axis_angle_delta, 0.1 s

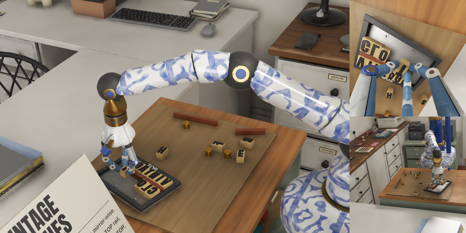R 642 206 72, 0 -1 -100, 97 -25 0, 19, tips 0 -29 147, 10 5 147, -11 5 147. Base. Camera -111 1139 988, 44 -72 -54, -87 -50 -5

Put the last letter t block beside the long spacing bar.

position: 0.0 0.0 -0.4; rotation: 0.24 -0.02 0.97 0.1; gripper: 0.4; thumb: 0.0 0.6 -0.2; index: 0.0 -0.4 -0.1; middle: 0.0 -0.4 -0.1
base: 0.0 0.0 0.0
